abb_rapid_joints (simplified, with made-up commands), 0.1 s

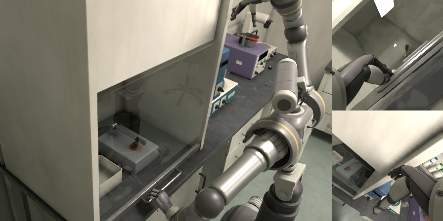R joints 169 15 -81 63 -73 115 -126, 430 -34 736, 0 0 -100, 100 0 0, 81, tips 13 -10 103, 18 89 104, 3 90 105, -11 90 102, -24 88 86. L joints 58 79 -112 100 -89 -78 161, 478 402 43, 88 -10 -46, -46 8 -89, 0, tips 12 -45 100, 20 -42 105, 3 -45 105, -11 -42 103, -23 -44 92. Torso joints 219. Camera -70 1201 1111, 46 -70 -54, -79 -60 10
T_ROB_R: MoveAbsJ [168.6,14.8,-80.7,63.0,-72.8,115.2,-125.8], v10, fine, tool0;
T_ROB_R: g_MoveTo 80.6;
T_ROB_R: Set_thumb [12.5,-10.3,103.3];
T_ROB_R: Set_index [17.8,89.0,104.3];
T_ROB_R: Set_middle [3.3,89.6,105.3];
T_ROB_R: Set_ring [-10.6,89.9,102.2];
T_ROB_R: Set_little [-23.7,87.8,85.8];
T_ROB_L: MoveAbsJ [57.9,79.2,-112.3,99.8,-89.5,-78.2,160.9], v10, fine, tool0;
T_ROB_L: g_MoveTo 0.0;
T_ROB_L: Set_thumb [11.7,-44.6,100.4];
T_ROB_L: Set_index [20.1,-41.6,105.4];
T_ROB_L: Set_middle [2.7,-45.3,105.0];
T_ROB_L: Set_ring [-10.7,-42.2,102.5];
T_ROB_L: Set_little [-23.3,-43.9,91.8];
Set_torso [218.7];

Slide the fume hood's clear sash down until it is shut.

T_ROB_R: MoveAbsJ [168.6,14.8,-80.7,62.9,-72.8,115.2,-125.8], v10, fine, tool0;
T_ROB_L: MoveAbsJ [57.6,78.5,-112.4,98.7,-89.9,-78.6,161.6], v50, fine, tool0;
T_ROB_L: Set_thumb [11.9,-49.8,97.3];
T_ROB_L: Set_index [19.1,-35.7,103.5];
T_ROB_L: Set_middle [3.3,-41.4,103.2];
T_ROB_L: Set_ring [-10.7,-42.1,102.5];
T_ROB_L: Set_little [-23.4,-43.8,91.8];
